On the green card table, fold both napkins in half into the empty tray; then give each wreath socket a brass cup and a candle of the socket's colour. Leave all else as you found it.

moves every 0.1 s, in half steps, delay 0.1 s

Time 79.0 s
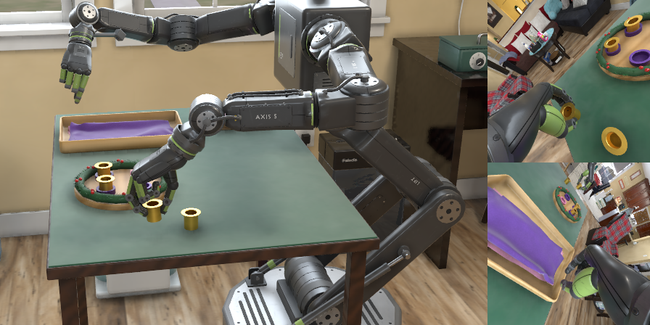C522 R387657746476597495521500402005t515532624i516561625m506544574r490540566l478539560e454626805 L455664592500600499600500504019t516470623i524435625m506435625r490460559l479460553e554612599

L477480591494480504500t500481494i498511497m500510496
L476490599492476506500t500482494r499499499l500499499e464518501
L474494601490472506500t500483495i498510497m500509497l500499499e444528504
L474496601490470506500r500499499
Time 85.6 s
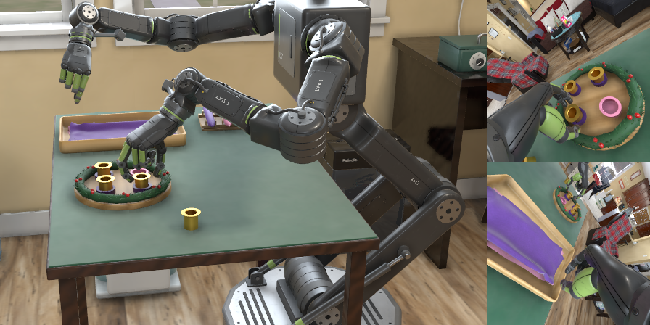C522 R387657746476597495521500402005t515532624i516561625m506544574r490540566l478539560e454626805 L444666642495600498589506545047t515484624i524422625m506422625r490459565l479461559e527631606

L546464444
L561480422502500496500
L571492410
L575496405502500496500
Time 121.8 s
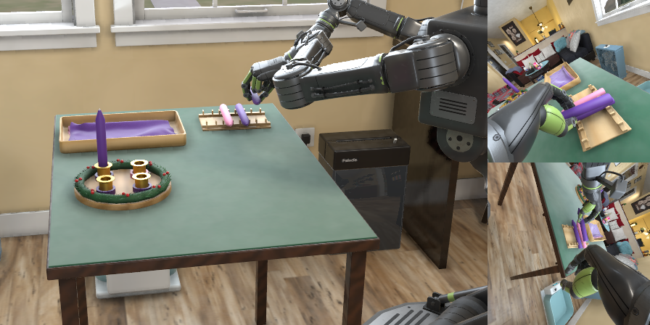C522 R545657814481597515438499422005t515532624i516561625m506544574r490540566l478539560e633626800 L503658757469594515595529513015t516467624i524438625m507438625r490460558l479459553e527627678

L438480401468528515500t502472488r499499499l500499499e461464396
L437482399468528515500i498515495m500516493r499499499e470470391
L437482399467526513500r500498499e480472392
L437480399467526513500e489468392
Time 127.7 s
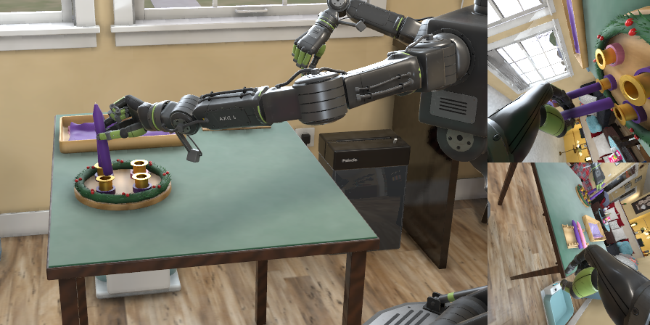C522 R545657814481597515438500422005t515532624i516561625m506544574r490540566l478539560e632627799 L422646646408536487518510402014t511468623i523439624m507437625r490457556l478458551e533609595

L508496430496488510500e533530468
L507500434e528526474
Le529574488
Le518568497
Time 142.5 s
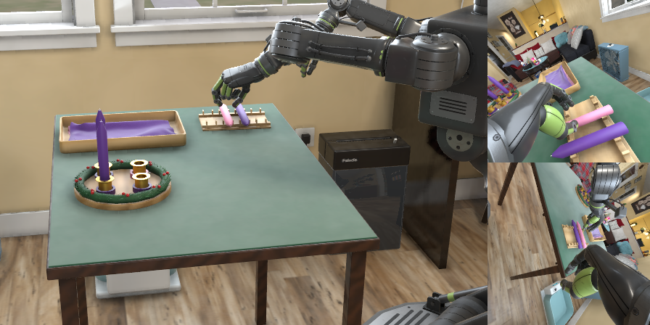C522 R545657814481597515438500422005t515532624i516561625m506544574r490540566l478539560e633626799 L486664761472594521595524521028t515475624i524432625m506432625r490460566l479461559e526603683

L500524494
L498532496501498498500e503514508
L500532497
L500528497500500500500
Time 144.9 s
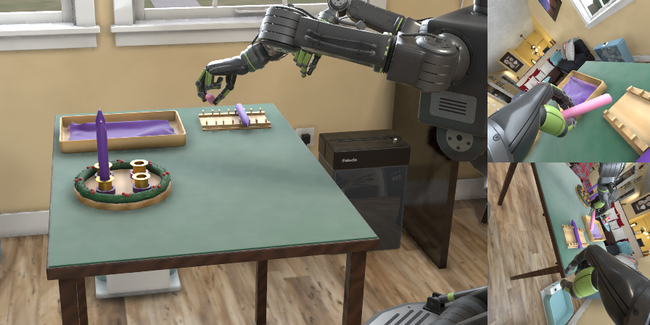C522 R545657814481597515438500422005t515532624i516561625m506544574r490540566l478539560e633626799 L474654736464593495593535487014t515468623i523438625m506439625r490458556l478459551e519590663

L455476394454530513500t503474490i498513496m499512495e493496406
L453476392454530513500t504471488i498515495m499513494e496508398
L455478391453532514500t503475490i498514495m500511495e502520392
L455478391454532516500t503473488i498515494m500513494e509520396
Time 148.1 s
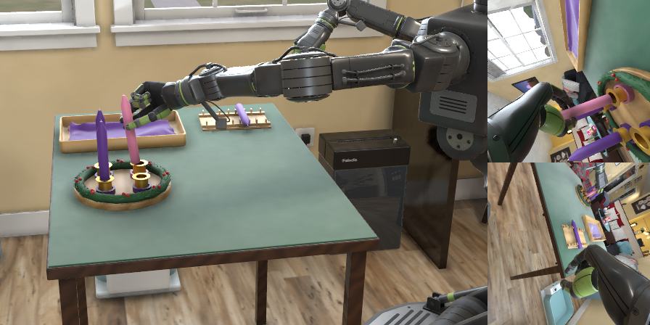C522 R545657813481597515438500422005t515532624i516561625m506544574r490540566l478539560e632626799 L433646661420545459545499411014t515467624i524438625m506439625r490457556l478458551e527601603

L504502498t505475490i497513495m499511495
Lt505472488i497515494m499513494
L500500497t506470487i497516494
L498500499t506469486i498517494m500514494
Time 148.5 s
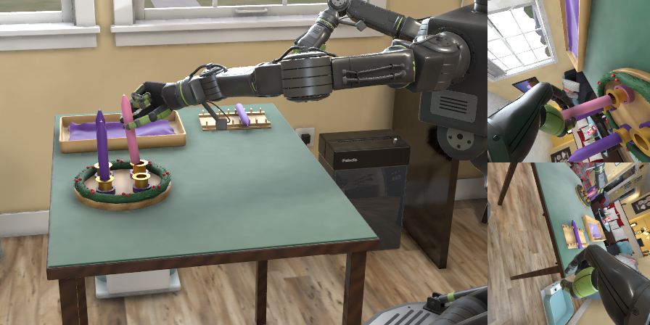C522 R545657814481597515438500422005t515532624i516561625m506544574r490540566l478539560e632626799 L433646662420545459545499411013t514467623i523438625m506439625r490457556l478458551e527601603

L497500500t506469485m500514493
L497500500t506469486
L501500498500500503500t505471487i498516494m499513494
L510500498499500510500t505472488
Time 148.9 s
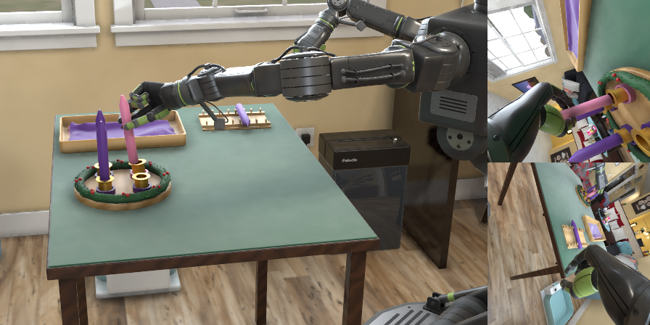C522 R545657813481597515438500422005t515532624i516561625m506544574r490540566l478539560e632626799 L432646662420545459545499411013t515467623i523438625m506439625r490457556l478458551e527601604

L517500499500498516500t505474489i498515495m500512495
L520500499501500517500t505475490i497514495m500511495
L520502499501500517500t504476490i497513495
L518502500500500516500t504478491i498513495m499510495
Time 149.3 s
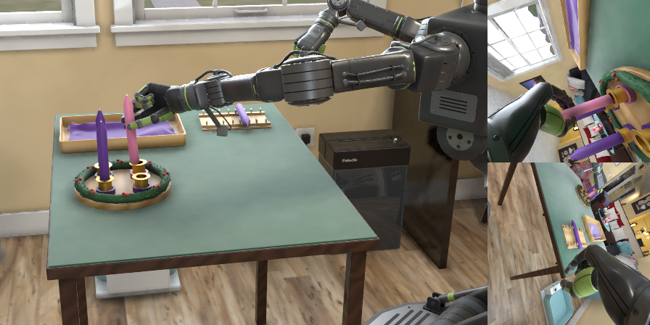C522 R545657813481597515438500422005t515532624i516561625m506544574r490540566l478539560e632626799 L435646662417537459545503411013t515467623i524438625m507439625r490457556l478458551e528603602

L514502502499500513500
L508502499t505476490
Lt505473489i498514495m499511495
Lt506471487i497515494m499512494
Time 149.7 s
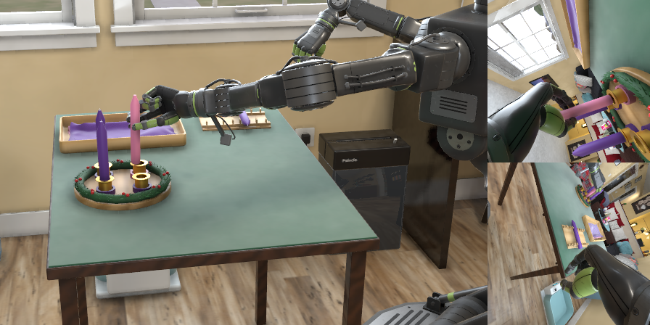C522 R545657813481597515438500422005t515532624i516561625m506544574r490540566l478539560e632626799 L437646662414529459545507411013t515467623i524439625m506439625r490457556l478458551e529604601

Lm499513494
Lm500513494
Lt506470487i498516494
L503496500t506469486i498517494m500514494
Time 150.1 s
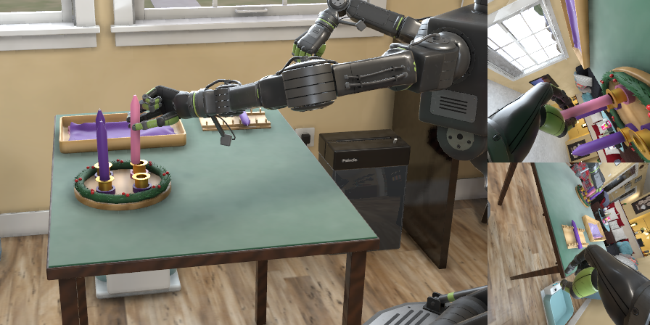C522 R545657813481597515438500422005t515532624i516561625m506544574r490540566l478539560e632626799 L437646661414529459545507411013t514467623i522438625m506439625r490457556l478458551e529604601

L503494500
L498490499500500494500t506470487i499516494m499513494
L496488499499500489500t505477491i499513495m499510495
L496488499499500486500t503482494i499511497m500507497
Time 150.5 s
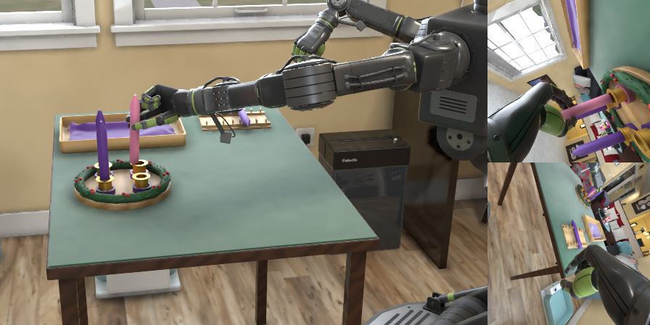C522 R545657813481597515438500422005t515532624i516561625m506544574r490540566l478539560e632626799 L436645661415532459545506411013t516467623i523438625m506440625r490457556l478458551e529604601

L494488500502500483500t503483494
L494490500502500483500t502483494i499510496m500506497
L496492502501500487500
L499494502499500492500
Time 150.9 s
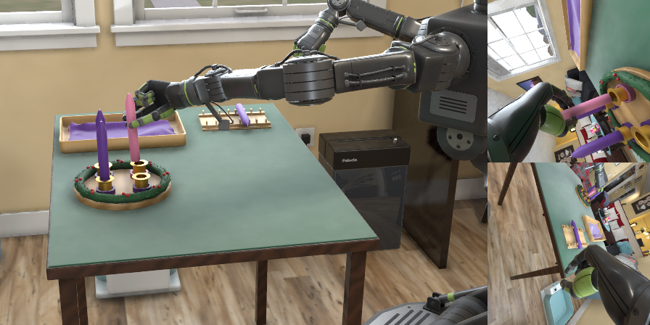C522 R545657813481597515438500422005t515532624i516561625m506544574r490540566l478539560e632626799 L435645661419542459545501411014t516468623i524438625m506440625r490457556l478458551e528602601

Lt502479492i498512496m500508496
Lt503476490i498514495m499510495
Lt503475490i497515495
Lt503474490i497516495m499511496
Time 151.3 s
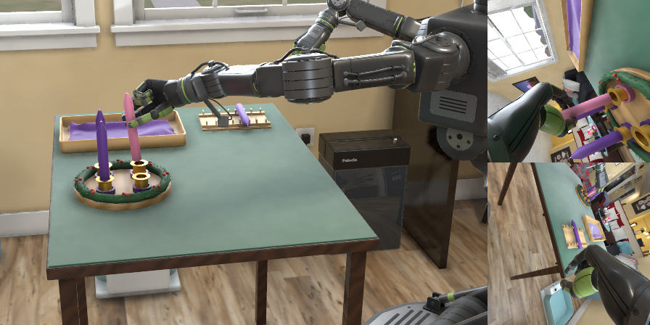C522 R545657813481597515438500422005t515532624i516561625m506544574r490540566l478539560e633626799 L435644661421545459545499411013t516467623i524438625m506440624r490457556l478458551e528601602

hold
Lt503474489
Lt503476490i498515494
Lt502478492i499514495m500509496
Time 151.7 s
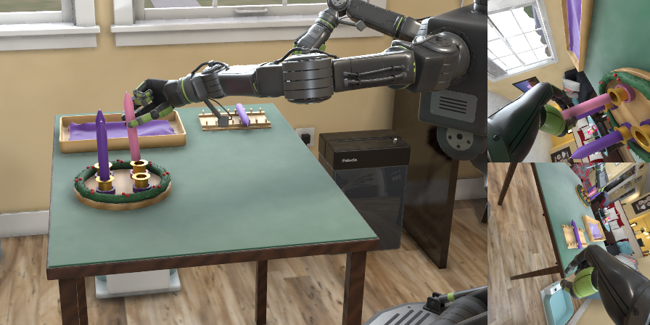C522 R545657813481597515438500422005t515532624i516561625m506544574r490540566l478539560e633626799 L435644661420545459545499411013t516467623i523438625m506440625r490457556l478458551e528601602

Lt502480493i499513496m500508497
Lt502481493i498512496m500507497
L504496501t502481494i498511497
L506496502t501483494i498510496m500506497
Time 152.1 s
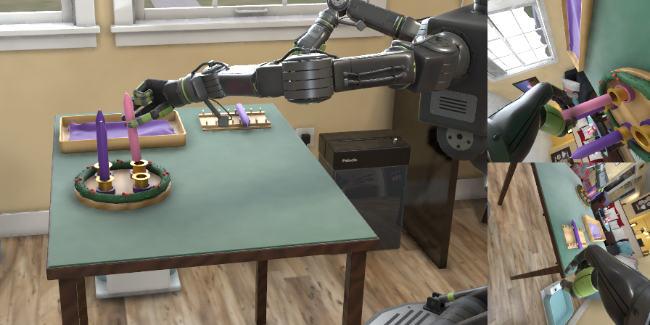C522 R545657813481597515438500422005t515532624i516561625m506544574r490540566l478539560e633626799 L435644661420545459545499411014t516467624i523438625m506440625r490457556l478458551e528601602

hold
Lt501484495i499510497
Lt502482494i499511497m499507497
Lt502479492i498513496m499509496
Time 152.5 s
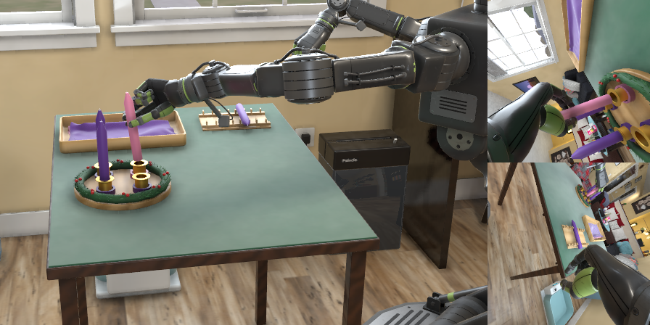C522 R545657813481597515438500422005t515532624i516561625m506544574r490540566l478539560e633626799 L435644662420545459545499411014t515468624i524438625m507439625r490457556l478458551e528601602

L503498500
L503500500t503480493i498512496
L501504498m500508497
L501504498
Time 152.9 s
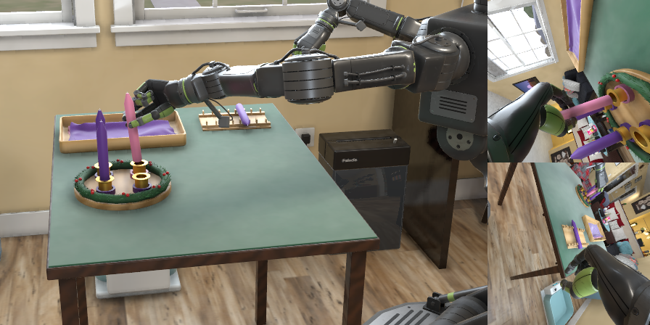C522 R545657813481597515438500422005t515532624i516561625m506544574r490540566l478539560e633626799 L435645662420545459545499411014t515467624i524438625m506439625r490457556l478458551e528601602

L503504500
L504506501t502481493i498511496
hold
Lt503480493i498512496
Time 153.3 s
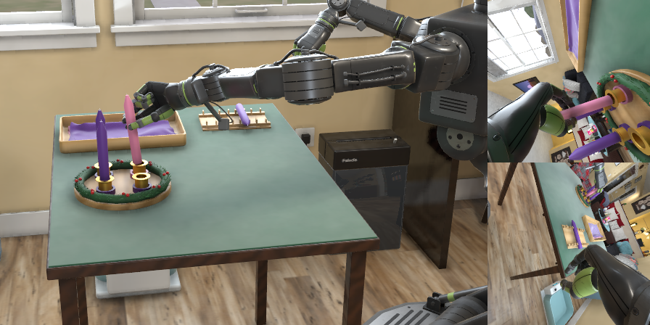C522 R545657813481597515438500422005t515532624i516561625m506544574r490540566l478539560e632626799 L435646662420544459545499411014t514467624i524438625m507439625r490457556l478458551e528601602

L501502498t504477491i498513495m499510495
Lt505474490i498514495m499511495
L500500500
L498500499t505473489i498514495m499511495
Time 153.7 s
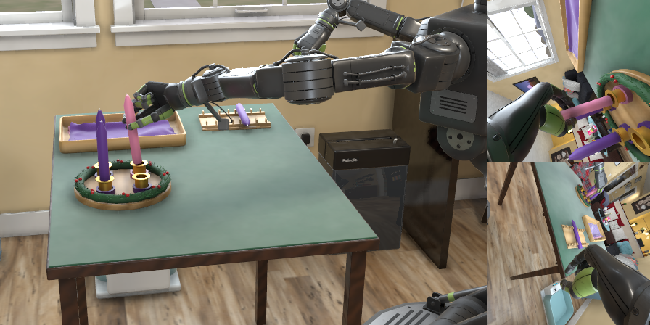C522 R545657814481597515438500422005t515532624i516561625m506544574r490540566l478539560e632626799 L435646662420544459545499411013t514467624i524439625m506440625r490457556l478458551e528602602

L496500499t505474489
hold
L506500500499500507500t505475490
L511502499499500513500
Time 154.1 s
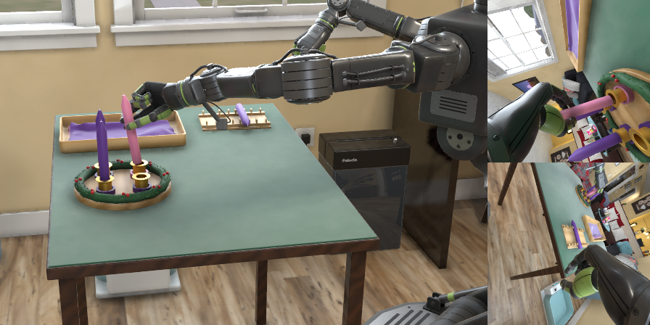C522 R545657813481597515438500422005t515532624i516561625m506544574r490540566l478539560e632626799 L434646662420544459545500411013t514467623i524439625m506439625r490457556l478458551e528601603

L517502499498500514500t505476490i497513495m500510495
L518502500498500514500t505477491
L517500499500500516500t506478492m499510496
L514502499501500514500
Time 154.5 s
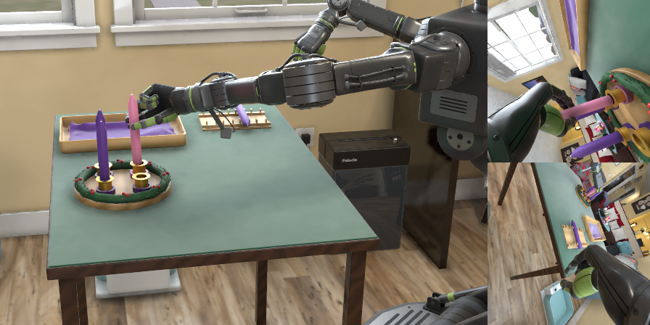C522 R545657813481597515438500422005t515532624i516561625m506544574r490540566l478539560e632626799 L437646662416535459545504411013t514467624i523439625m507439625r490457556l478458551e529603601

L510502501501500508500t505477491
hold
hold
L503500500
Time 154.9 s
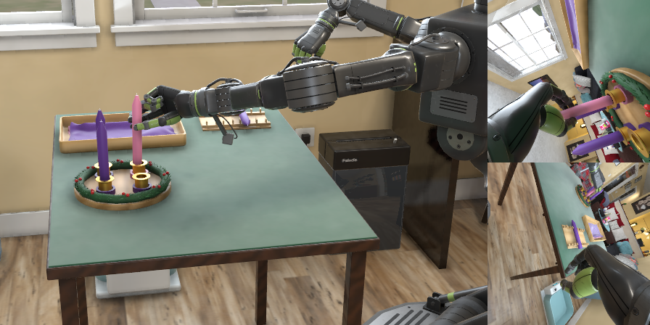C522 R545657813481597515438500422005t515532624i516561625m506544574r490540566l478539560e632626799 L438646662414531459545506411013t514467624i523439625m506439625r490457556l478458551e529604600

hold
hold
L503494500
L500492500500500497500
L496488499501500493500t505480492i499512496m500509496
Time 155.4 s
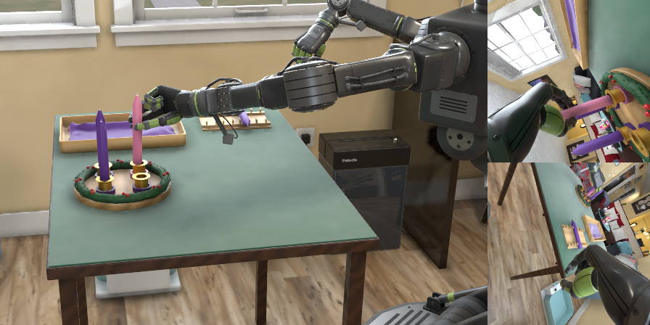C522 R545657813481597515438500422005t515532624i516561625m506544574r490540566l478539560e632626799 L438646661414531459545506411013t514467624i523438625m506439625r490457556l478458551e529604600

L494486500499500489500t505484494i499510497m500506497
L492486501500500484500
L490488502500500484500t503483494
L492490501501500487500t502481493i498512496m500506497
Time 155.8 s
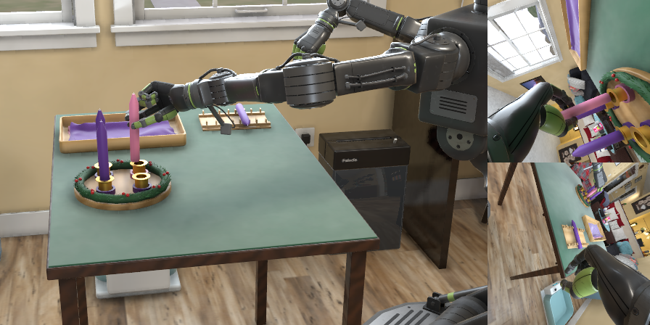C522 R545657813481597515438500422005t515532624i516561625m506544574r490540566l478539560e632626799 L436645661418539459545502411014t517467623i523438625m506440625r490457556l478458551e529603601

L496494499501500490500t502480493i498513496m500507497
L500496500t502479493
Lt502479492i499513495
L503494500500500500500m500508497
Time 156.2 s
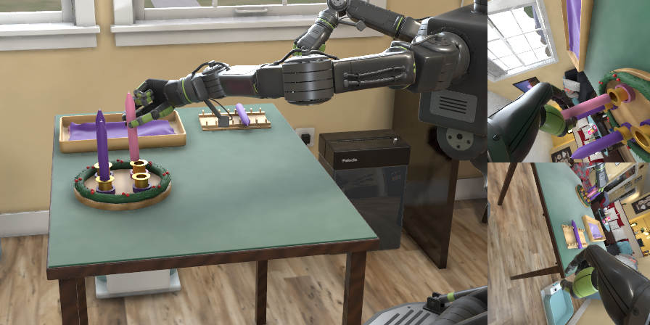C522 R545657813481597515438500422005t515532624i516561625m506544574r490540566l478539560e633626799 L435644662420544459545499411013t516467624i523438626m506440625r490457556l478458551e528602602

Lt502480493
hold
L503498500
Lt502481493i498512496m499507496
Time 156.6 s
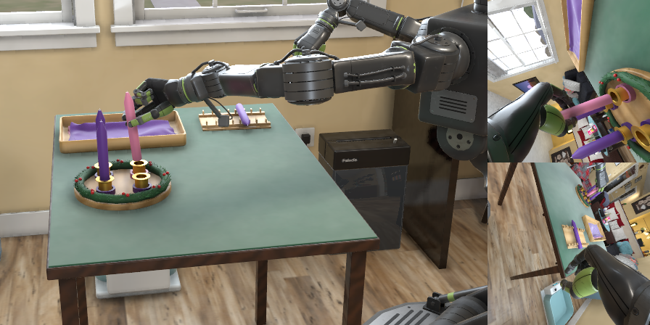C522 R545657813481597515438500422005t515532624i516561625m506544574r490540566l478539560e633626799 L435644662420544459545499411013t516467624i524438625m507440625r490457556l478458551e528601602

hold
hold
L500498500
L494502500t503479492m500508497
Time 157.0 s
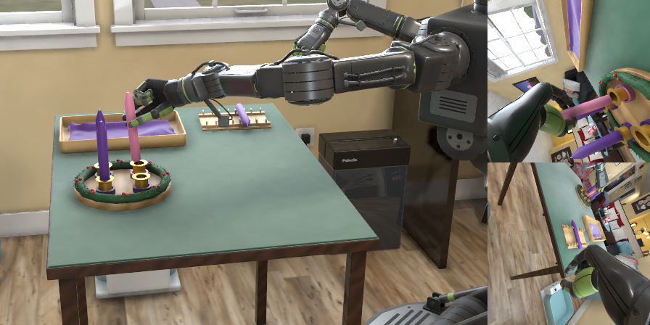C522 R545657813481597515438500422005t515532624i516561625m506544574r490540566l478539560e633626799 L435644661420544459545499411013t515467624i524438625m506440625r490457556l478458551e528602602

L494504500
L497504500
L500504500
L503506500
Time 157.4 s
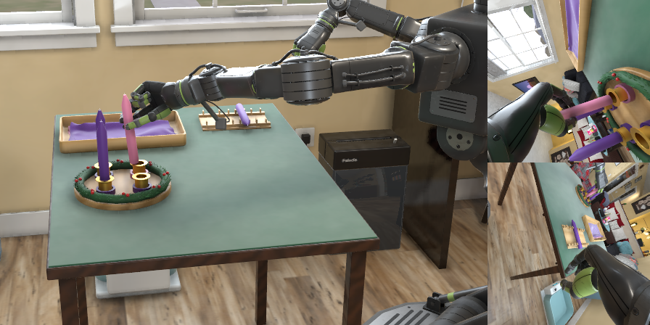C522 R545657813481597515438500422005t515532624i516561625m506544574r490540566l478539560e633626799 L433646661420544459545499411013t515467623i524438625m507439625r490457556l478458551e528602603

hold
L503502500t504477491i497514495m499510496
Lt505474489i497515494m499511495
Lt506471488i497517494m499513495
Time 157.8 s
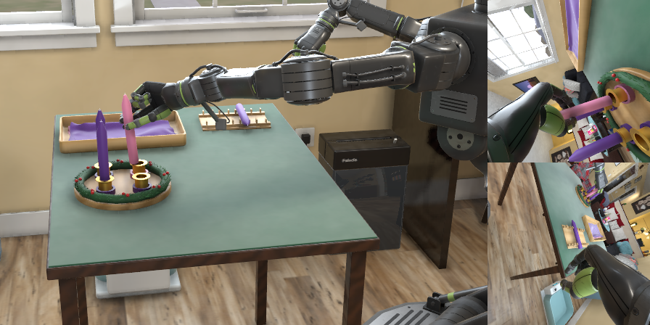C522 R545657813481597515438500422005t515532624i516561625m506544574r490540566l478539560e632626799 L433646661420544459545499411013t515467623i523438625m507439625r490457556l478458551e528602603

L500500500t506471487m499513494
L497500500
L496500499t505472488i498516494m499511495
L497500500t505474489i498515494
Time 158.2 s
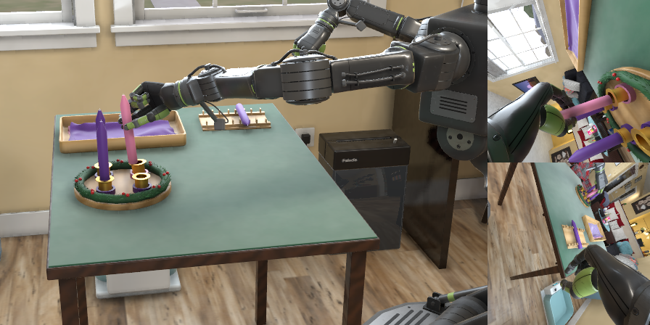C522 R545657813481597515438500422005t515532624i516561625m506544574r490540566l478539560e632626799 L432646661420544459545499411013t515467623i523438625m507440625r490457556l478458551e527602603

L506500500500500506500t505476490i498514495m499510495
L514500499501500511500t505478492i498513496m499509496
L517500499500500516500t505479492i498512496
L518502500500500516500m499508496
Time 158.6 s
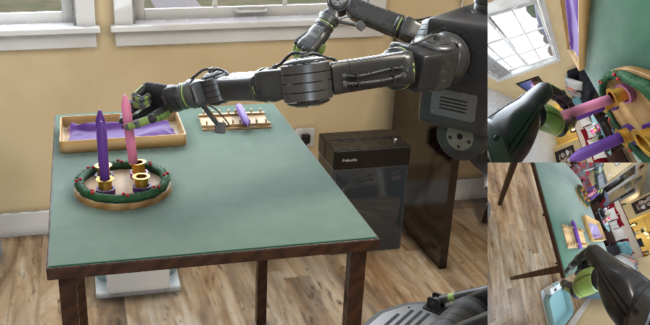C522 R545657813481597515438500422005t515532624i516561625m506544574r490540566l478539560e632626799 L433646661418540459545502411013t515467624i523438625m507440625r490457556l478458551e528603603

L518502500500500516500t505480493
L517500499501500514500i499512496
L511502499501500508500t505479492
hold
